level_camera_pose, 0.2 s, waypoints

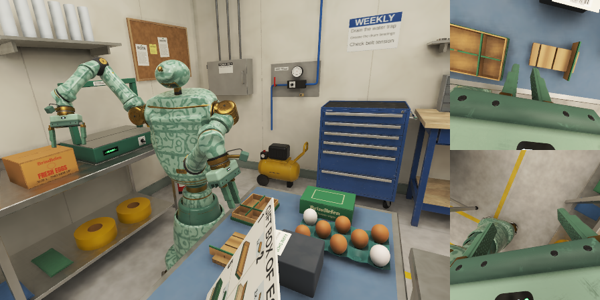R -686 255 998, 6 94 -33, -99 1 -14, 110. L 4 390 668, 28 94 -17, -55 1 -83, 22. Base. Camera 501, -2 31 95, 100 6 0
R328564500506594467401501486110 L501598417528594483445501417022 B500500500

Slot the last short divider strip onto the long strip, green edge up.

R328564499 L495599405528594482445500416022
